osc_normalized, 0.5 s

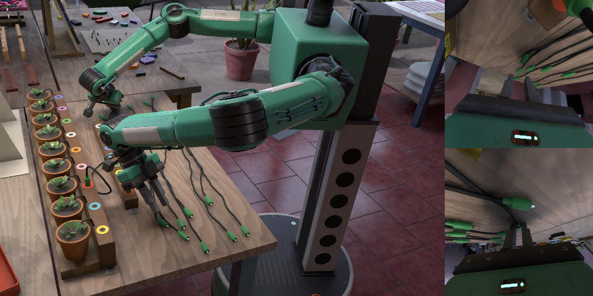R 686 -217 16, -22 -61 -76, 94 -33 -1, 12. L 497 405 72, -50 39 -78, -62 -79 0, 24. Camera 465 1272 803, -11 -84 -54, -99 8 8

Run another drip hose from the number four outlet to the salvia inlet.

[0.000, 0.000, 0.000, 0.000, 0.000, 0.000, 0.99, -0.034, -0.023, -0.245, 0.005, -0.009, 0.087, 0.61]
